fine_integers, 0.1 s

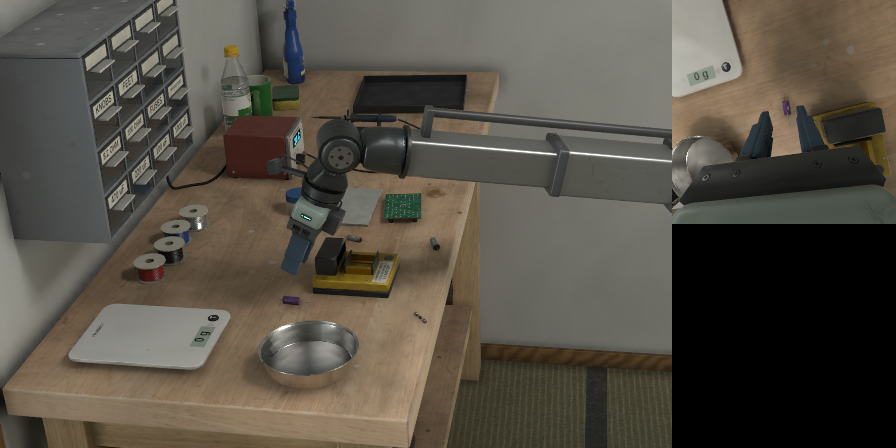R 515 835 86, 28 27 -92, 63 -78 -4, 35. Camera -902 1611 932, 77 -47 -44, -54 -84 -6
51470,83498,8567,-27623,-9659,-5371,3541

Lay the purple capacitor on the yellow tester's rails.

52148,84096,5467,-27570,-9776,-5354,2356
